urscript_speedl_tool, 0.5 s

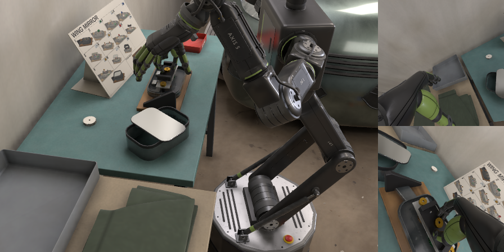R -82 877 1447, 1 100 0, -94 1 -33, 31, tips 15 24 124, 23 70 126, 6 70 125, -10 41 61, -22 40 55. L -57 518 843, 0 100 0, 100 0 8, 96, tips 15 12 123, 21 -106 124, 4 -106 125, -13 -107 122, -28 -104 102. Base. Camera 1791, 1 63 77, 100 -1 0

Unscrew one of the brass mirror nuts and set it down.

speedl(in_tool([-0.001, 0.003, -0.002, 0.01, 0.00, 2.01]), a=5) # right
rq_move(173) # right
set_thumb([0.000, 0.000, 0.000]) # right
set_index([0.000, 0.000, 0.000]) # right
set_middle([0.000, 0.000, 0.000]) # right
set_ring([0.000, 0.000, 0.006]) # right
set_little([0.001, -0.001, 0.006]) # right
speedl(in_tool([-0.001, -0.001, 0.000, 0.00, 0.00, 0.00]), a=5) # left
rq_move(0) # left
set_thumb([0.000, 0.000, 0.000]) # left
set_index([0.000, 0.000, 0.000]) # left
set_middle([0.000, 0.000, 0.000]) # left
set_ring([0.000, 0.000, 0.000]) # left
set_little([0.000, 0.000, 0.000]) # left
set_base([0.000, 0.000, 0.000])
